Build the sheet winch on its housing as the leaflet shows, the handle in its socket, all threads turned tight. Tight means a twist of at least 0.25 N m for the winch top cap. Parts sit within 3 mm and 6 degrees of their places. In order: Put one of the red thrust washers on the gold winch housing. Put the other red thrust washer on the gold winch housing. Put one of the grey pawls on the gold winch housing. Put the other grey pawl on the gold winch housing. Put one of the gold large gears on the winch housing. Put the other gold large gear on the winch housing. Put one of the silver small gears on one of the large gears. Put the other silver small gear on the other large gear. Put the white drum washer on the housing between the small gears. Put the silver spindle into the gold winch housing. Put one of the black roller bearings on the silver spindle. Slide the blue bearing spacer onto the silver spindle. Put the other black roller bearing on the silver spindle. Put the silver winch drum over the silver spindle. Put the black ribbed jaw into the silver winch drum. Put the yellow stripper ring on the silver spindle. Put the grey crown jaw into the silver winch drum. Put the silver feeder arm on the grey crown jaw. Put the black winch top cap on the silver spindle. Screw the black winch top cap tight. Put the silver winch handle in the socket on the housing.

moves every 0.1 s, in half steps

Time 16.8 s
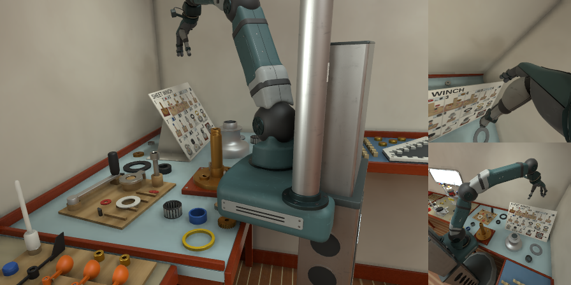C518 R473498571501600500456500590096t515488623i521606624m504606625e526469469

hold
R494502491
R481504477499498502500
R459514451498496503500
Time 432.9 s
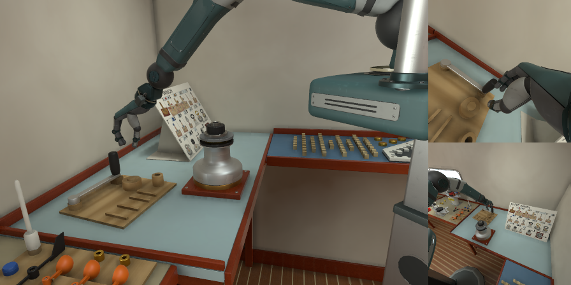C518 R433562462493600495408495539033t516522624i521568625m504571625e531454437

R395526445492496497500t499500500i500504500m500502500
R414552461492498497500i500504501m500502501
R440574479495502497500
R469570493
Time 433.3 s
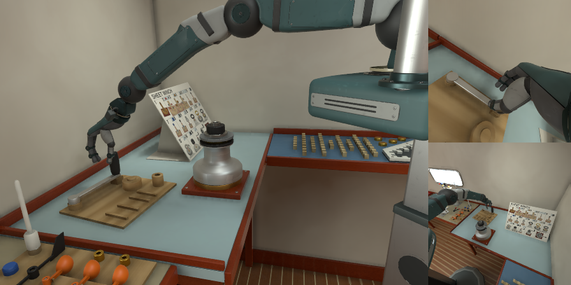C518 R417574455496599490408500538036t515522624i521572625m504572625e524479433

R490552501499502502500t500499500
R499524502
hold
R502502501500500500500
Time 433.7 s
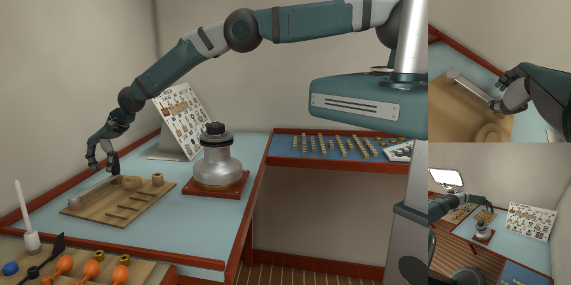C518 R416578455495599490408500539036t515521624i521572625m504573625e523487433

hold
hold
R498514503503498499500
R497530505504494498500
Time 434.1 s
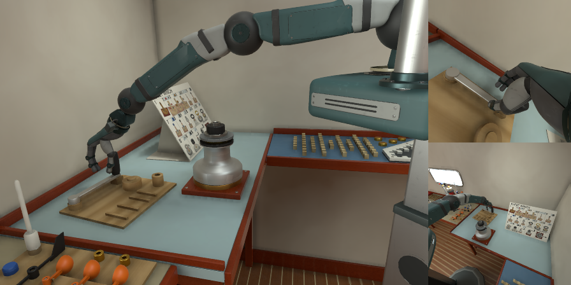C518 R416581455496599491407500537036t515521624i521572625m504573625e523489433

R497540505504494498500
R497538505503496499500
R498532503502498501500
R499526502
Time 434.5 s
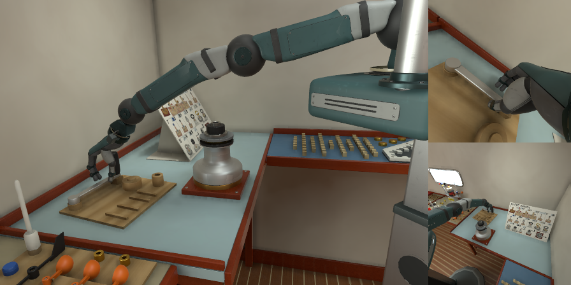C518 R416588456497600492406500535036t515521624i521572625m504573625e525501433

R500514500
hold
R500498500
Rt500504500i500495500m500495500
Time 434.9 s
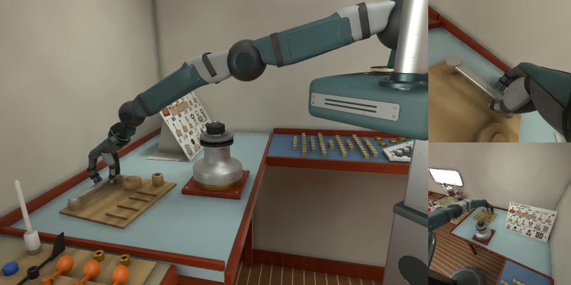C518 R416589456497600492406500535036t515521624i521572625m504572625e525504433

hold
Rt500504500i500494500m500495500
Rt500504500i500494500m500495500
Ri500494500m500495500
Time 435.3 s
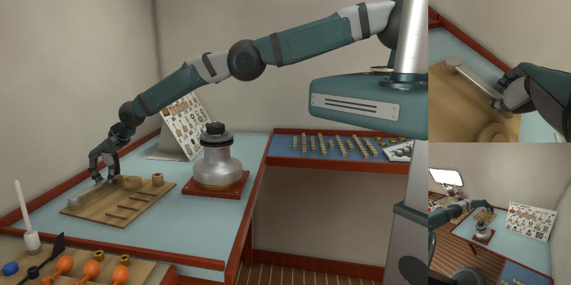C518 R416589456497600492406500535024t515526624i521564626m504565625e525504433

Rt500503500i500494500m500495500
Rt500504500i500494500m500495500
Rt500504500i500494500m500495500
Rt500499500i500499499m500495500
